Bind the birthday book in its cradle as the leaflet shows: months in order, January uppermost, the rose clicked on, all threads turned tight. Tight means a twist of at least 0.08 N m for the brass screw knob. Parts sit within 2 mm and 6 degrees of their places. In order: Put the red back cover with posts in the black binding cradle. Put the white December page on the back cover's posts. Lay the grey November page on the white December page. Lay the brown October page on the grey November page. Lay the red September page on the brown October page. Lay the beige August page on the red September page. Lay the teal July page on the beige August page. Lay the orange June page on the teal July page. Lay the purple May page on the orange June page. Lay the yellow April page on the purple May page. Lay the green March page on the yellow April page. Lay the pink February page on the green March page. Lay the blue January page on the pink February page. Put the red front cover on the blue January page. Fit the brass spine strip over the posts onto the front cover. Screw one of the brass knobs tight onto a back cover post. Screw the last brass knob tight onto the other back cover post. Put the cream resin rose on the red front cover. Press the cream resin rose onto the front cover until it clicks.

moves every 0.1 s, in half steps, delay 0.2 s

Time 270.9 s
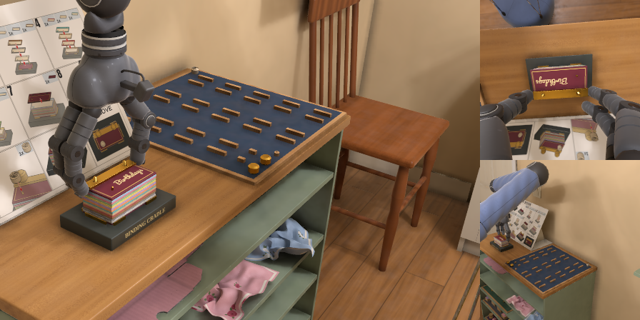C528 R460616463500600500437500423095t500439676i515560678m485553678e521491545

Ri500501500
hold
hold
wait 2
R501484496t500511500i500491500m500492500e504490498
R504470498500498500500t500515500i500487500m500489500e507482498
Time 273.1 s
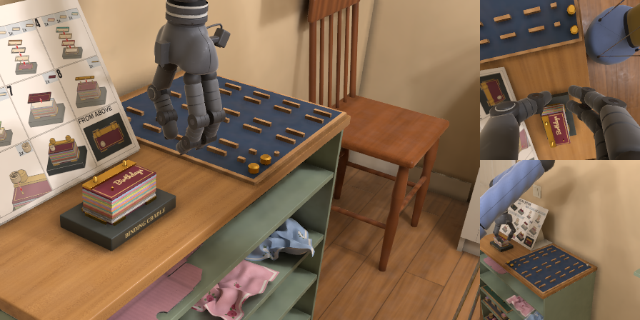C528 R487607478500600500574500432028t500473677i515523678m485522678e541468558

R541506521501422499500t500501500m500501500
R548512524501438499500
R558522531500456500500e523500531
R568536538500476500500e520512540
R570544539500492500500e516524544
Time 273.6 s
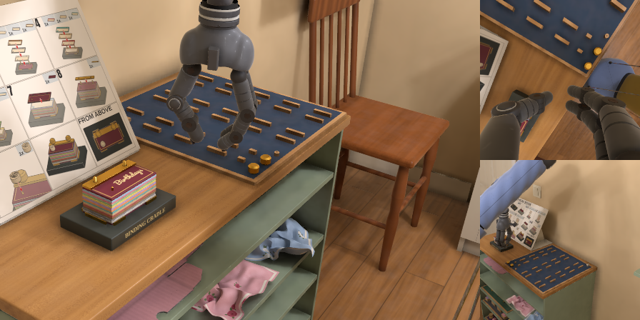C528 R499610485500600500600500495024t500476676i515522678m485522678e548464563

R557542530e509528538
R541532521e503522527
R523520510
R513508504
Rt500499500
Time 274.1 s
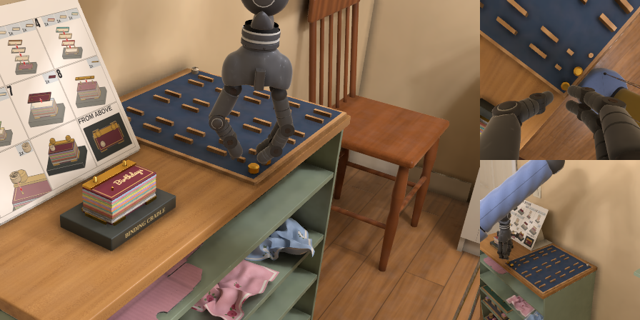C528 R515620494500600500600500506023t500477676i515523678m485522678e552468573

hold
hold
hold
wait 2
R500504497
R500508497
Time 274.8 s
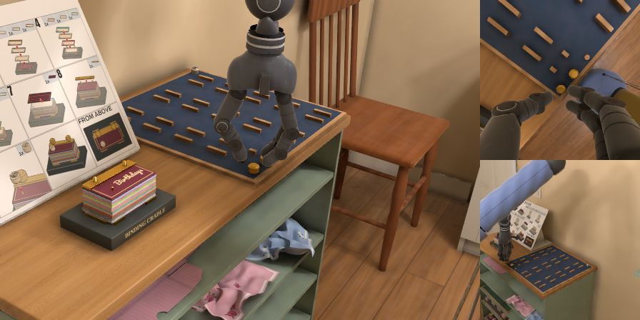C528 R516622495500600500600500505024t500476676i515523678m485522678e552469573

R501514499
R501516499
R501516499
R500512497
R503510497
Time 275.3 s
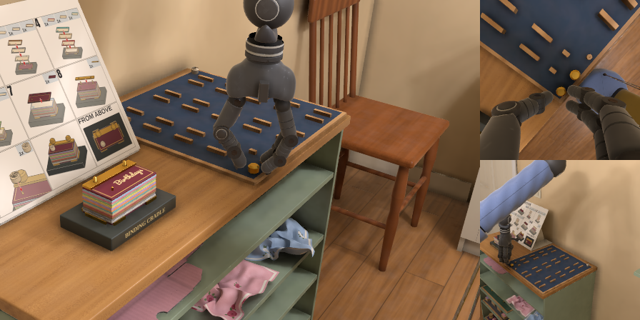C528 R516625495500600500600500505024t500476676i515523678m485522678e550471573

R503508497
R501504499
hold
hold
Rt500503499i500498499m500497499
Rt500506498i500496499m500495498
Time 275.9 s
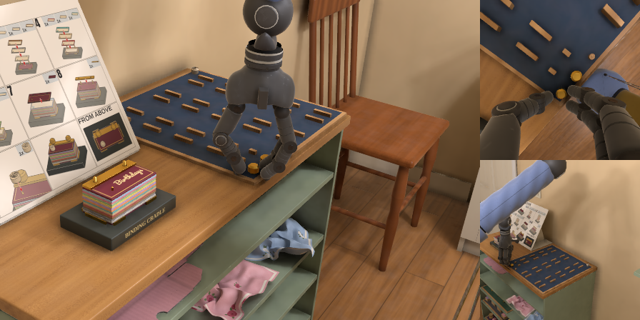C528 R516628495500600500600500505024t500476676i515523678m485522678e548473573

hold
Rt500498501i500501501m500503501
R500500497m500504502
R500502497
hold
Rt500497501i500502501
hold
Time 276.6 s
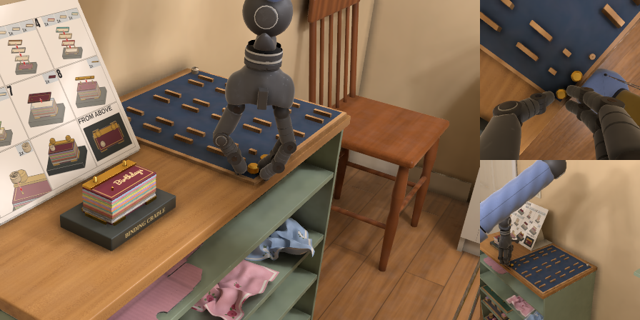C528 R516628495500600500600500505020t500478676i515521677m485522678e548474573

Rt500496502
Ri500503502
Rt500496502
Rt500495502
R503502497i500504502
R503500497t500502501i500498501m500495500
Rt500505500i500495500
Rt500506500i500494500m500494500
Rt500507500i500494500m500494500
R501502499t500501499i500499499m500499499
Rt500503498i500497498m500498499
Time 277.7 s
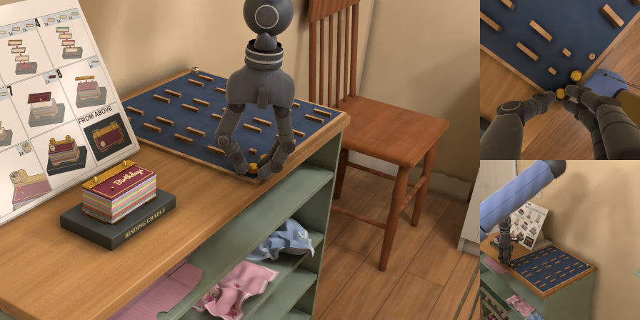C528 R516627495500600500600500505014t500481677i515518679m485517678e548473573

hold
Rt500504499i500495499m500498500
hold
hold
hold
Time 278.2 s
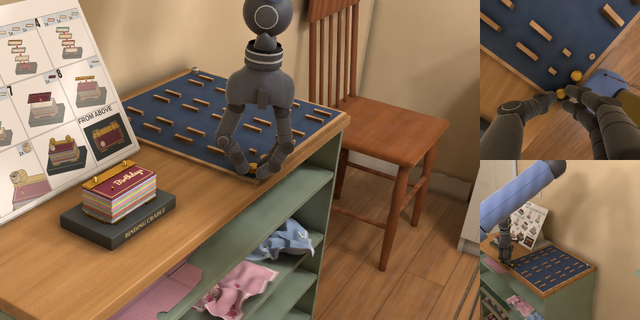C528 R516628495500600500600500505011t500483676i515518678m485514678e548474573

R501490499
R500478497500498500500e513486501
R497466494500494500500e517476496
R491462489500488500500
R479460481500468500500
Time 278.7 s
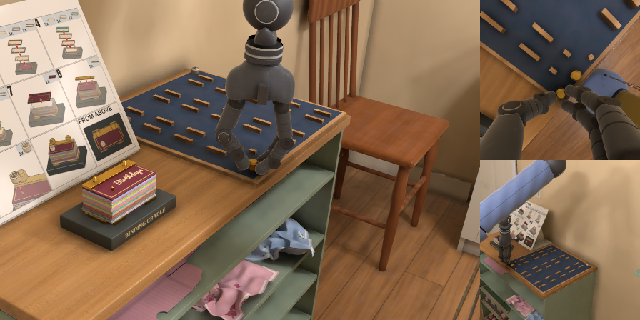C528 R516625495500600500600500506010t500483676i515518678m485513678e549472573

R469462475500446500500
R460460469500432500500e498470463
R456456465500426500500
R453456463500424500500
R451462461501426501500
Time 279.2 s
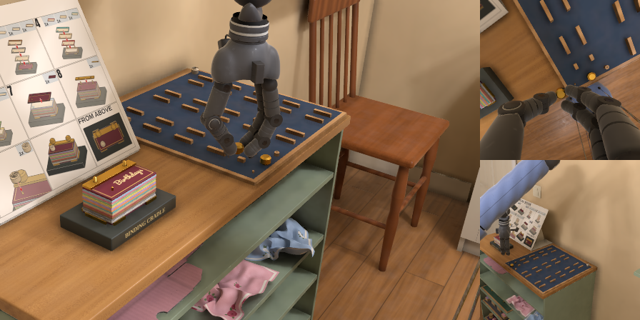C528 R508615490500600500588500548010t500483676i515518678m485513678e551464567

R448470462501426501500e486478450
R447474460499424501500e486478447
R445480459499424501500
R447484457499424501500
R445490459500424500500
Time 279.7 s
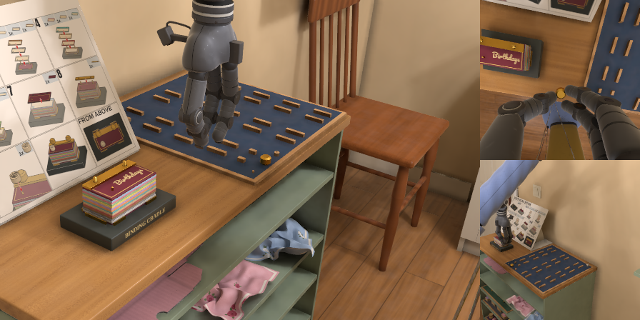C528 R494606480500600500536500593010t500483676i515518678m485513678e548457554

R444490458501424501500e478490435
R447492457500430503500e480492433
R450494460499438501500e479498443
R450500463499464501500e473510452
R445504459499486501500e468520455
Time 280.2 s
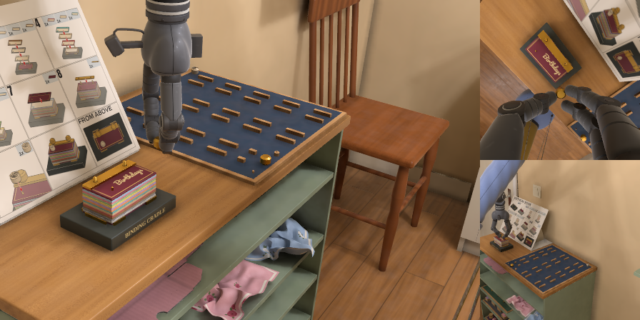C528 R479604469500600500470500595010t500483676i515518678m485513678e542453536

R445508459
R450510460
R462508468
R472504477
R484502485
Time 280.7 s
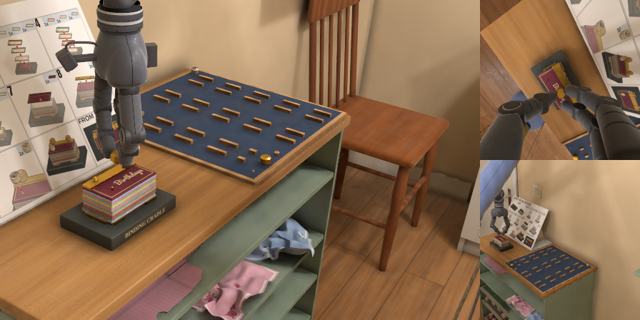C528 R465607459501600500459500591010t500483676i515518678m485513678e534457524

R492500490
hold
hold
hold
hold
hold
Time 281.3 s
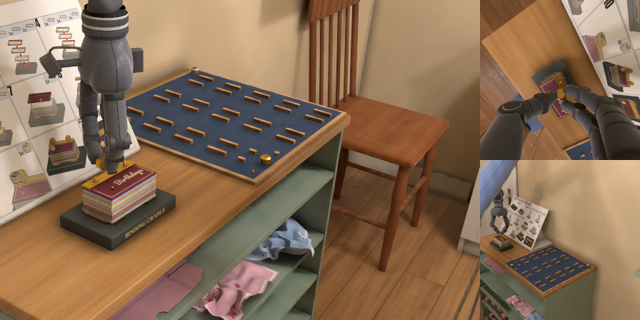C528 R461607457500600500459500591010t500483676i515518678m485513678e532460521

hold
R497500494
R493502493
R490504491
R490504491
R494506492
R498506496
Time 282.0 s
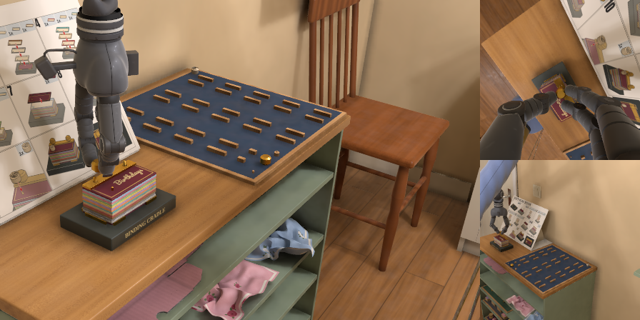C528 R460608456500600500459500591010t500483676i515518678m485513678e531461520

R500506497
R501504499
R501504499
hold
R501502496
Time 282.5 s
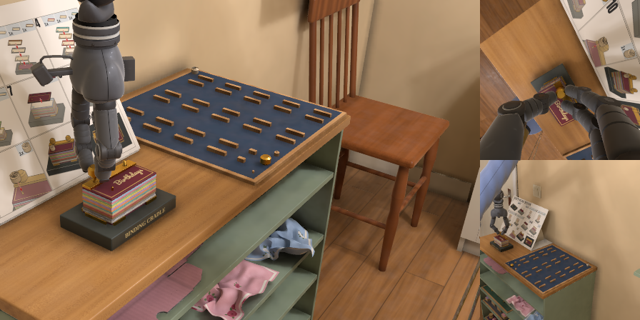C528 R459610456500600500459500591010t500483676i515518678m485513678e529462519

hold
R503500497
R503500500
hold
R501500499
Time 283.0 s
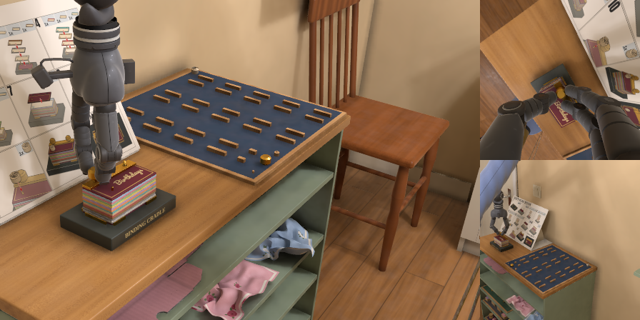C528 R459611455500600500459500591010t500483676i515518678m485513678e529463519

hold
hold
hold
R501498496500544500500t500504499i500493498m500499499
R501498493501588499500i500493497m500498499
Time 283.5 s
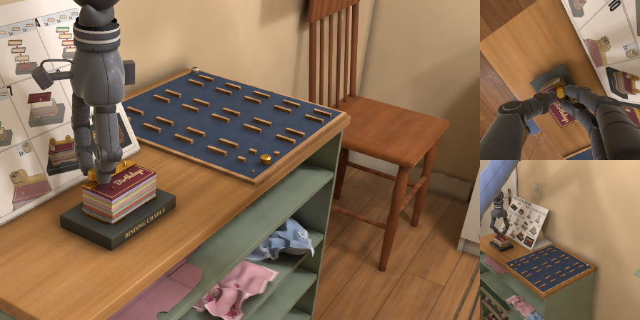C528 R459611455500600500459500591010t500483676i515518678m485513678e529463519

R500500492501604499500t500505498i500492497e477542528
R500500492500606500500
R498498490500604500500
R498498493500604500500i500493498e480544522
R497498494501606499500
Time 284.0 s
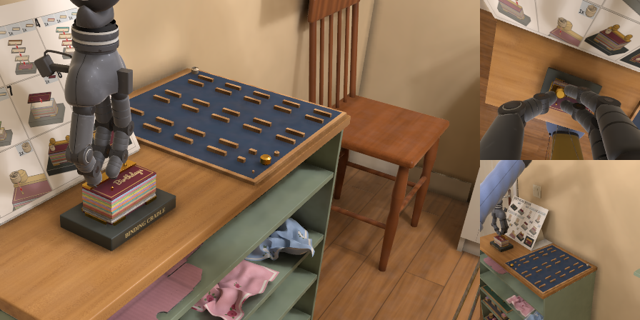C528 R459611454500600500537500593009t500483676i515517678m485511677e525470526

R497498494501606499500
R496500496501604499500e482544516
R494500497500604500500
R494498497501604501500
R494498500501606499500e484542515
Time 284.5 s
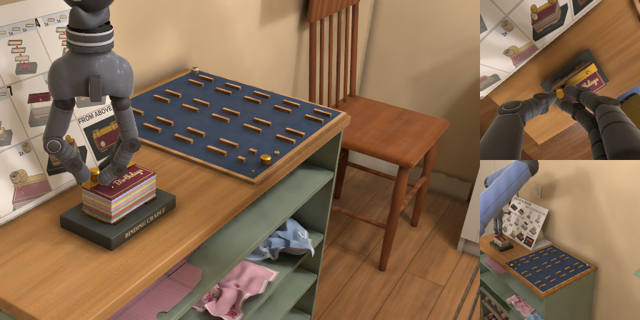C528 R457611453500600500598500522009t500483676i515516678m485511677e521482532

R496498502501604499500
R497500503501602499500
R497500503500600500500e489540515
R499500504500600500500
R500498506501600499500
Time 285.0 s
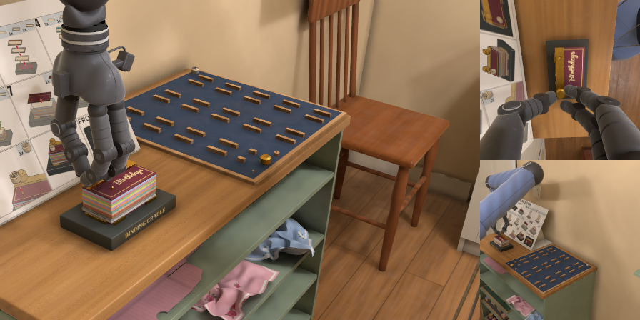C528 R455611454500600500573500432009t500483676i515517678m485511677e517492537

R500498506501600499500e491536510
R502500504501600499500
R502498504501600501500
R504498504500600500500e495530514
R504498504500596500500
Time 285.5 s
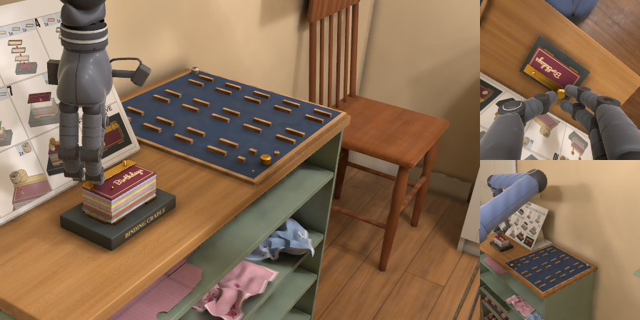C528 R455611455500600500489500401008t500484676i515517678m485511677e516501542

R504498504501592499500
R506500503501590499500e500504503
R506498503500590500500e503490500
R507496501501586501500t500503499
R506500500500564500500t500502500i500496499e499508501
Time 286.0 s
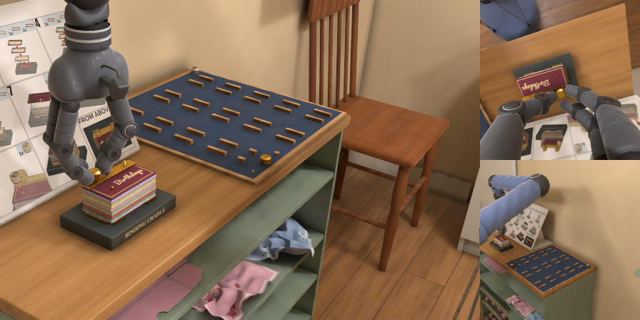C528 R456611457500600500417500445008t500484676i515518679m485511677e515507545

R503500500500532500500t500499500i500501500e501490496
Rt500498500i500502500m500502500
Rt500497500i500503500m500504500
Rt500496500i500503500m500505500
Rt500494500i500505500m500509501
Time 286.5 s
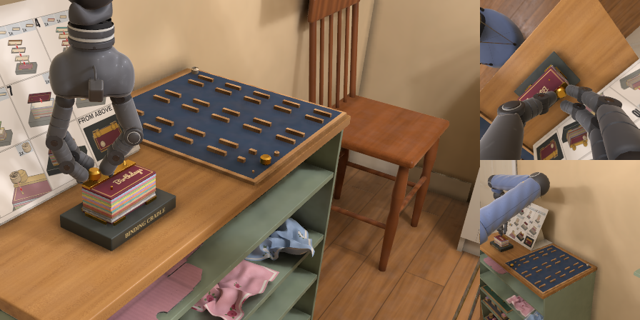C528 R456611457500600500402500480011t500482676i515520679m485512677e516505545

Rt500495500i500504499m500508501
Ri500502499m500507501
R500496494500474500500t500498500e505464483
R498494493500438500500i500499500e510442474
R497492492500414500500
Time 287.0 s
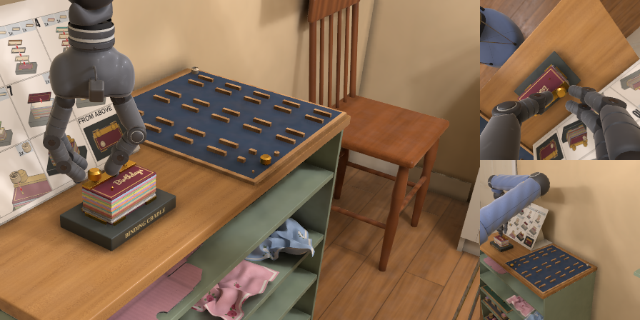C528 R456612457500600500402500478025t500476676i515524678m485522678e516505545

R498496493500404500500e506468481
R496498496500402500500
R495496493500400500500e506468478
R497496492499400501500e506468478
R500496492499404501500e505474480
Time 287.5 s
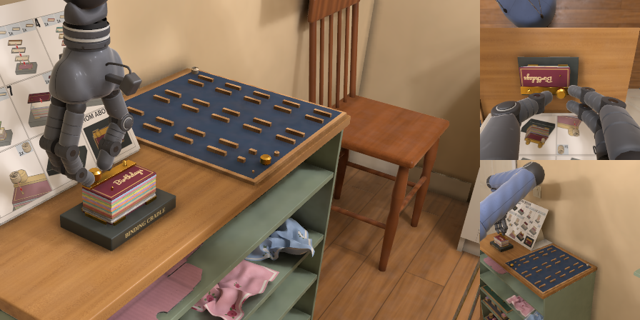C528 R455611456500600500450500413026t500475676i515523678m485523678e518492539

R501498493500410500500e501488484
R501498490501408501500
R501498490501404501500
R504496490500398500500e509468475
R505496491500396500500e511464475
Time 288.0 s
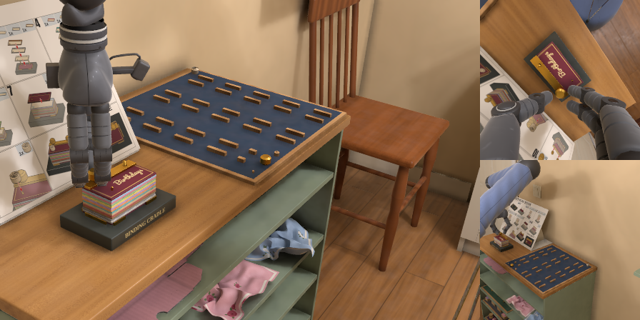C528 R455611454500600500536500407026t500475676i515523678m485523678e519485534

R505498494499396501500e511464473
R505498494499396501500e513464471
R505496494500394500500e514464470
R508498494500394500500e514466467
R508498497500396500500e514466470
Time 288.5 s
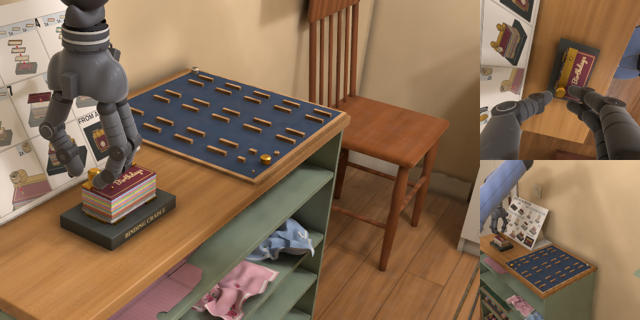C528 R456611453500600500597500476026t500475676i515523678m485523678e523475526

R508496500499396501500e515466468
R507496498499396501500
R507498501499394501500
R506498503501394501500
R506498503501396501500e516468455
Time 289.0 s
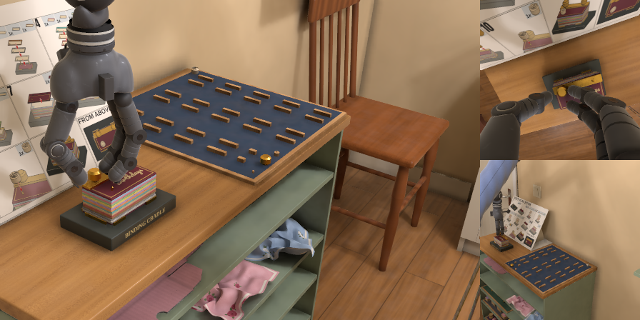C528 R458611453500600500574500568026t500475676i515523678m485523678e528464517

R504496501500396500500
R504496504500396500500
R502498504500396500500e516476455
R500498503500420500500
R501498499500460500500
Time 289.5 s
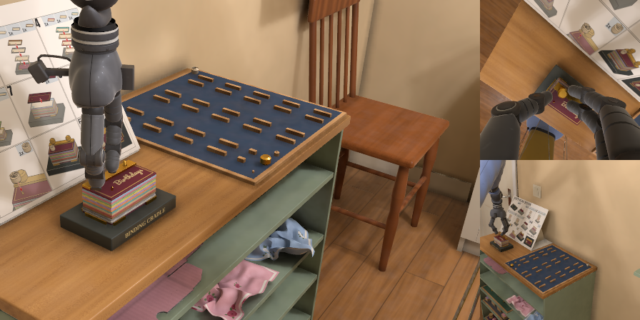C528 R459611454500600501485499599026t500475676i515524678m485523678e533455505

hold
hold
hold
hold
hold
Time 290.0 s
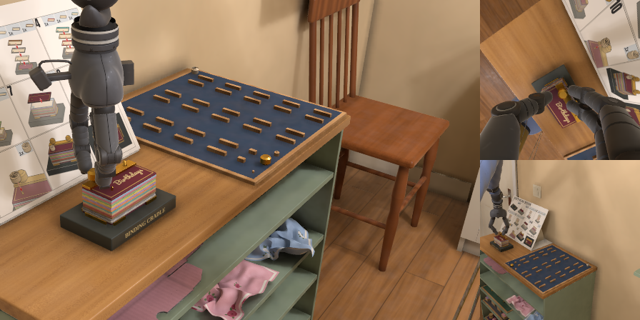C528 R459611454500600500459500591026t500475676i515524678m485523678e535452500

R501498499
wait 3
R501498501t500504500i500496500m500496500
R500498506i500495500e493510520
R502498504500502500500t500504500i500495500m500495500
R501498501t500504500i500495500m500495500
R501496499500502500500t500504500i500495500m500495500
R501496499500510500500t500504500i500500499m500495500
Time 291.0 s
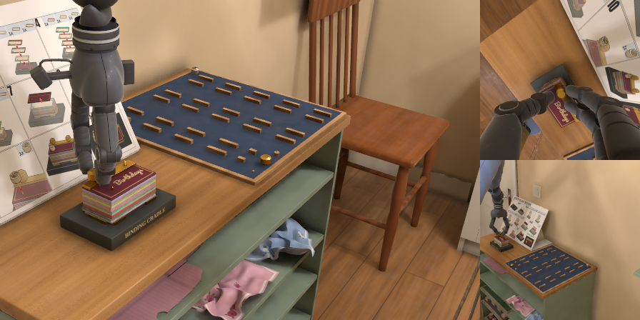C528 R459611455500600500460500592017t500479676i515519678m485519678e534453503

R501498496500544500500t500504500i500501499m500496500
R501498493500582500500t500501500i500497499m500499500
R500500492500600500500t500503499i500494499m500499499
R498500493500604500500t500505497i500492498m500497498e478536539
R498500493500606500500t500506497
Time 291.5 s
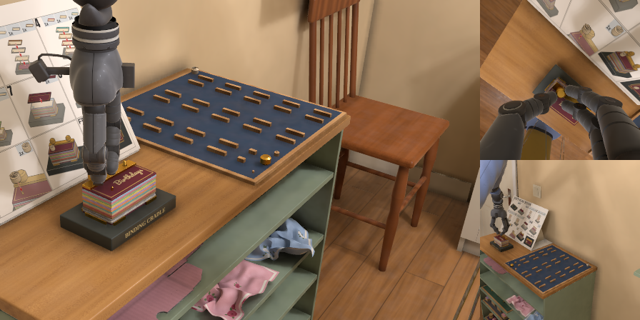C528 R459611455500600500501500600010t500483677i515518678m485514678e532456508

R498498493501606499500t500507497i500493498m500497499
R497500494501606499500t500506498e475544534
R496500496500606500500
R494500497500606500500m500499500e478544531
R496500499501604499500i500493498
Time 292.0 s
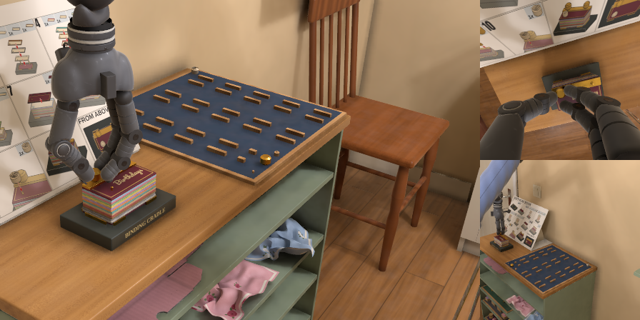C528 R457611453500600500583500555006t500484676i515516678m485510676e527465519

R494500500501604499500
R494500500500604500500e482544526
R496500502500606500500
R496500504501604499500
R497502506501604499500e483546522
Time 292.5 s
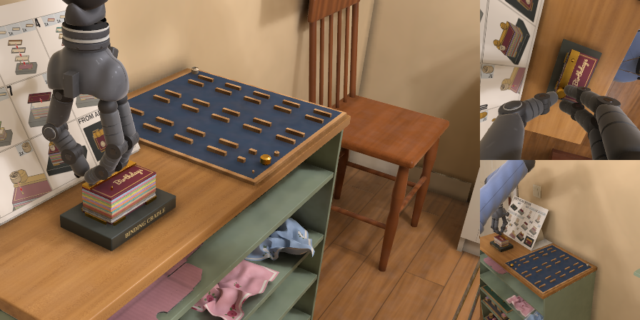C528 R456611454500600500593500462006t500485676i515517678m485509676e523476528

R499502504501606499500i500491497
R499500504501604501500e487542523
R500502506501602501500
R503502506501600499500e488540519
R503502506501600499500
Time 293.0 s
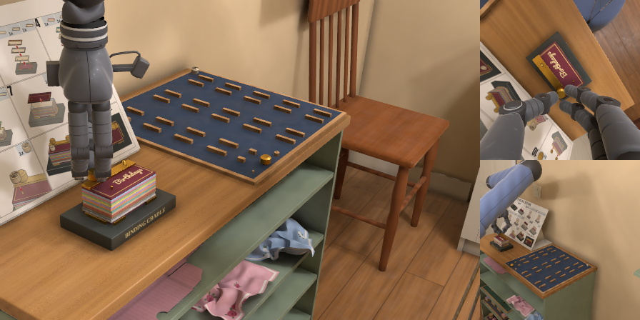C528 R455611455500600500521500402005t500486675i515517678m485509676e519487536

R504502504500600500500e491538519
R504502504500600500500
R506502503501600499500e492536515
R507502501501600499500
R507502501503600500500
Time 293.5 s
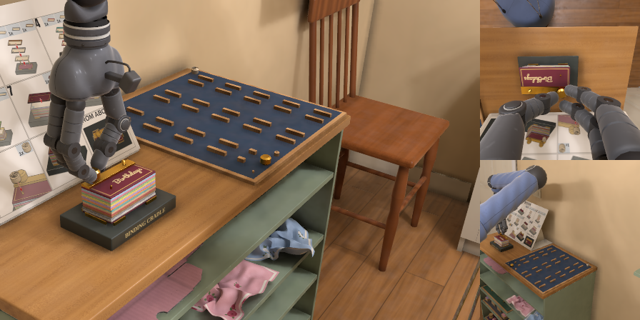C528 R455611457500600499434500425005t500486675i515517678m485509676e517496542

R507502501501578501500t500501500i500495499e496520507
R506502500500540500500t500501500i500499500e500498500
R503502500t500498500i500501500m500502500
Rt500497500i500502500m500503500
Rt500496500i500503499m500505500
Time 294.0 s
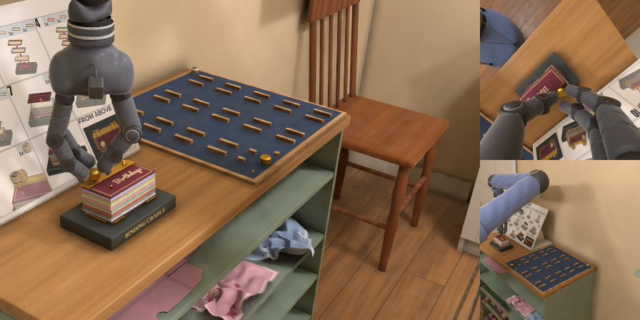C528 R456611457500600500402500480006t500486675i515519679m485509676e517501544

Rt500492500i500506499m500510501
Rt500493500i500506499m500510501
Rt500494501i500503500m500508502
Ri500499500m500505501
R501498496i500498500
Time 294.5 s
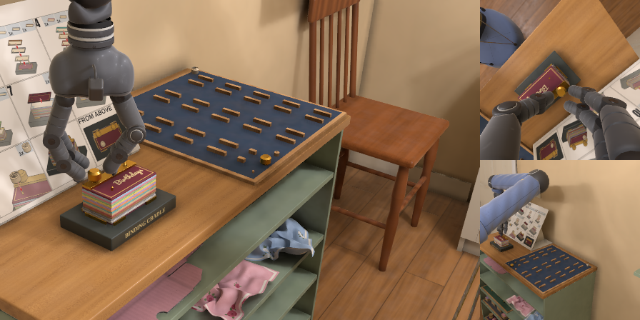C528 R456611457500600500402500480023t500477675i515525678m485520677e517501544

hold
hold
hold
R500498494500460500500e501486487
R498498493501420501500
R497496492501402501500
